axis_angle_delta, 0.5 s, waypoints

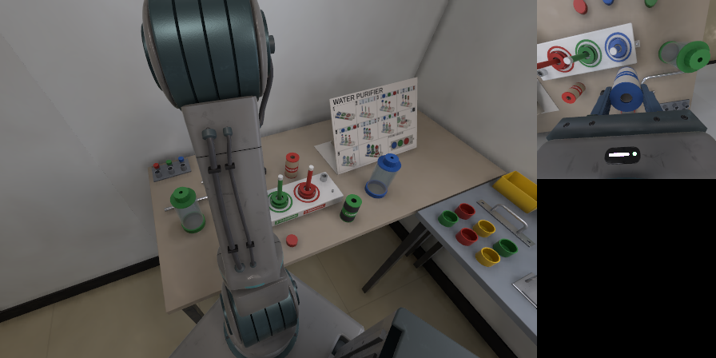R 379 -266 1106, 0 0 -100, 58 82 0, 50. Base. Head -52 49. Camera -29 88 1610, 40 -52 -75, -79 -61 0

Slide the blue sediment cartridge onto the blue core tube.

position: -6.3 1.7 0.9; rotation: -0.01 0.06 1.00 5.4; gripper: 4.5
base: 0.0 0.0 0.0
head: 0.1 0.0
